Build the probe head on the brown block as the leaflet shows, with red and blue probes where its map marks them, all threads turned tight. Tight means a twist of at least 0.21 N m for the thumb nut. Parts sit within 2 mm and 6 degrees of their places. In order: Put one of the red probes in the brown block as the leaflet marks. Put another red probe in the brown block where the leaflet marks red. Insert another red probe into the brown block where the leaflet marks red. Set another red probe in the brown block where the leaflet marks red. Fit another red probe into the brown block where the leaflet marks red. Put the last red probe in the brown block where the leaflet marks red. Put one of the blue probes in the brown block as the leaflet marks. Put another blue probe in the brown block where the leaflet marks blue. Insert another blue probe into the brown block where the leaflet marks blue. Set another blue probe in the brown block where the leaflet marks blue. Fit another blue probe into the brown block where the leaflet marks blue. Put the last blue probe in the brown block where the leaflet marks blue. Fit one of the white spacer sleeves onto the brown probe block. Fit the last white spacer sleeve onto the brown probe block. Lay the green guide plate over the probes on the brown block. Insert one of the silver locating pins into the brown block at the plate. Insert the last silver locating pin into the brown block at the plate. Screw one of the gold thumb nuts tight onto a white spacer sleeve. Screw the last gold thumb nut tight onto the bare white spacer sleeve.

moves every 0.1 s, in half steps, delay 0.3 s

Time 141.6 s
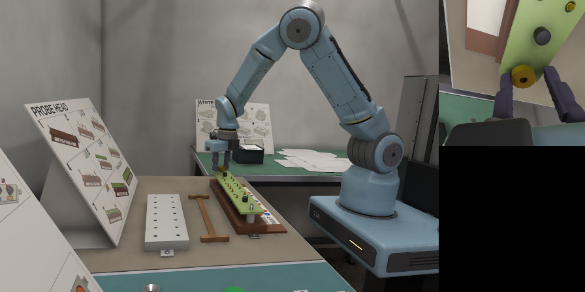C510 R509562487499600499426499433037e549456442

R503500510500462500503
R496500512498430499500
R487500508498400499500
R482500504500386500500
R482500501499386502500
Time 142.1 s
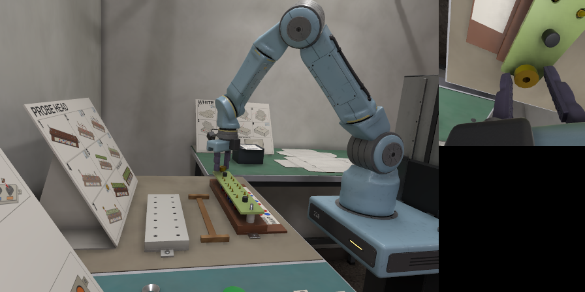C510 R509562489499600500440499420040e549455444

R481502496499386502500
R483500493500384500500
R487500488500384500500
R488500486498386499500
R489500485498386499500
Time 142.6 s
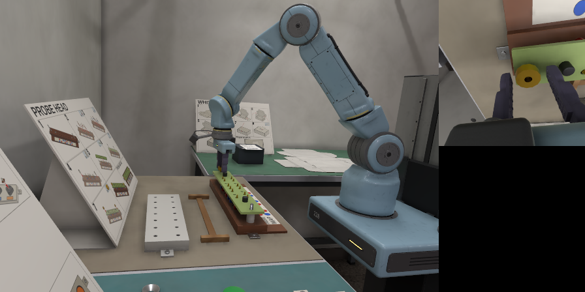C510 R505562489500600500541500409040e551453456

R493502483500386500500e509494536
R499500482499386502500
R501500481497388500500
R506500482500384500500
R510500483500388500500
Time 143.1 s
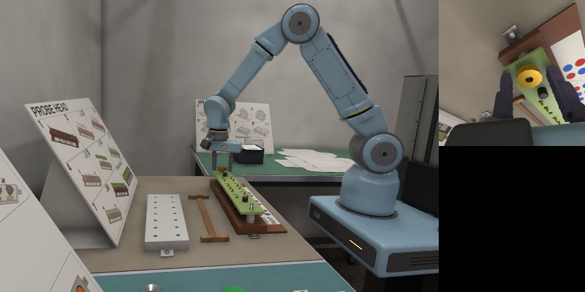C510 R502562485500600500600500493040e553451465

R513500485500386500500
R515500489500386500500
R517500493500386500500
R518498496498388499500
R520500500498388499500
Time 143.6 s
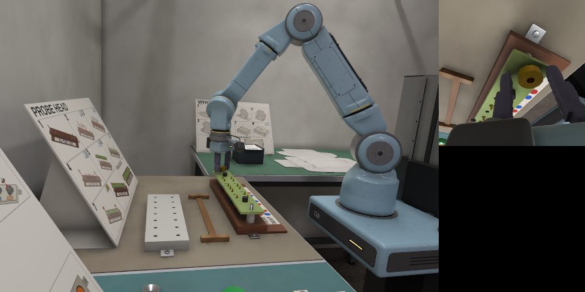C510 R504562480500600500553500585040e557450472

R521500505499384502500
R519500509499386502500
R515500513500386500500e519504549
R511502515500384500500
R509502519498386499500
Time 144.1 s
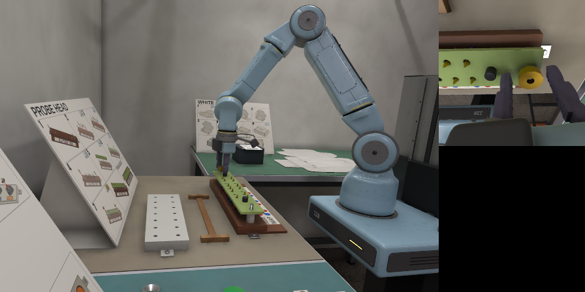C510 R509562480499600500451499587040e562449481

R504500518498388499500
R500500520499392502500
R495500516499392502500
R493498517500394500500
R489500515498396499500
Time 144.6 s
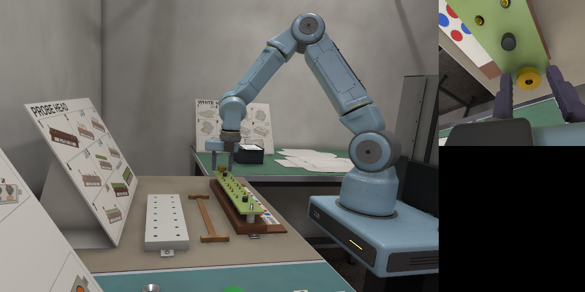C510 R512562485500600500400500498040e566451494

R488500513498396499500
R486500509500404500500e503534557
R487500508499416502500e503534554
R488500503499440502497e500522530
R493500490500472500500
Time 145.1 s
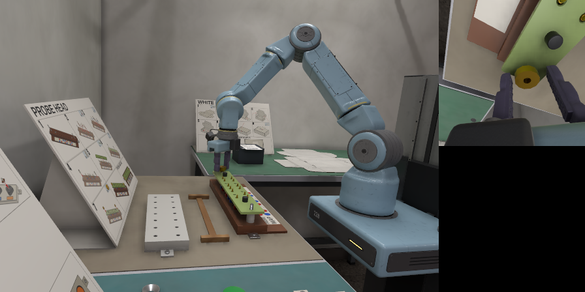C510 R509562489500600500446500416040e568456505

R497500488500494500462
hold
hold
hold
hold
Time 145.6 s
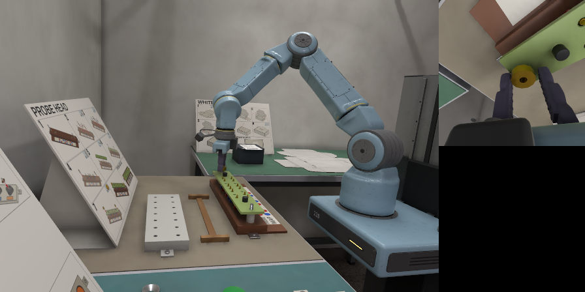C510 R507562488499600499479499402027e568461512

hold
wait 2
R505500494500544500500e495480466
R510500493500590500500e495468449
R510502490500608500500
R508502489500606500500
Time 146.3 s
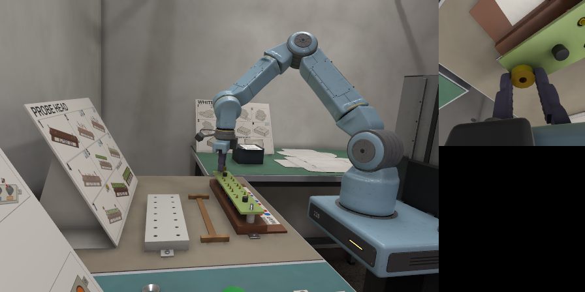C510 R507562488499600499479499402026e568461512

R508502486501608498500
R505502484501608498500
R502502484500608500500
R500502483500610500500
R497502483500612500500
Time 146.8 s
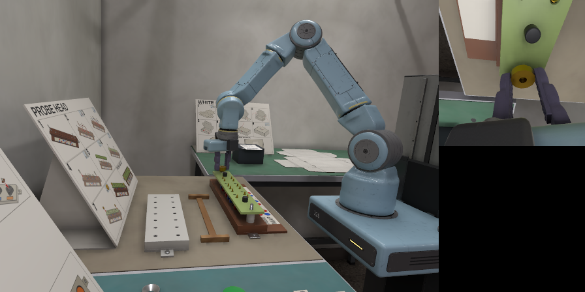C510 R510562487499600500409499458026e567453500

R493502483500614500500
R490502483501618498500
R488502486501618498500
R487502488500618500500
R484502491502618501500
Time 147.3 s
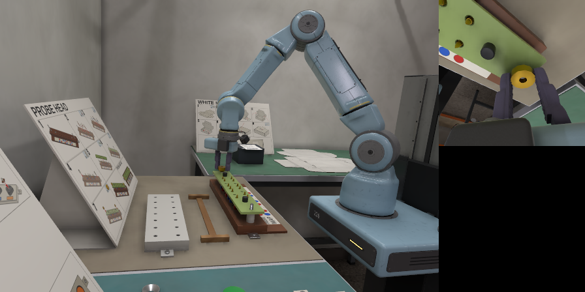C510 R510562483499600500417499556026e564450488

R484502495502618501500e485502467
R484502498502618501500
R485502504502618501500
R486502505502620501500
R489502509502618501500
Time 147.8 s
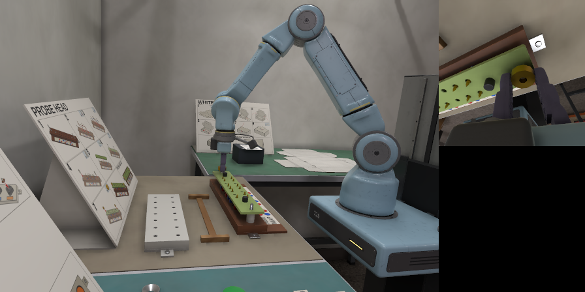C510 R507562481501600501512499599026e560449477

R490502510501620498500
R495502511501620498500
R499502512503618500500
R502502511503618500500
R505502511501620498500e490506470
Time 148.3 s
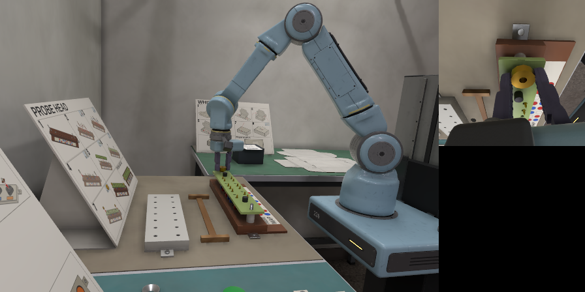C510 R504562483501600499594499534026e556450469

R507502510501618498500
R511502508501620498500
R513500507501618498500
R513500502500620500500
R514500501501618498500
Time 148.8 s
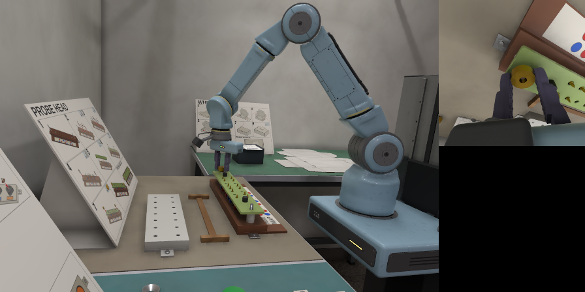C510 R504562487500600499573499431026e553452460

R514500498501620498500
R512500494500606500500e493510458
R507500493502576501500e495508469
R505500494500546500511
R501500496500522500500
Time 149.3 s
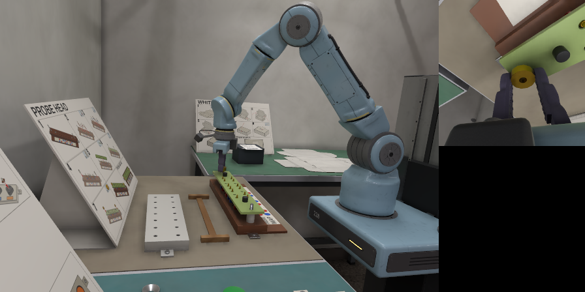C510 R507562488500600499471499404026e550454448

hold
hold
hold
hold
R502500501500484500500
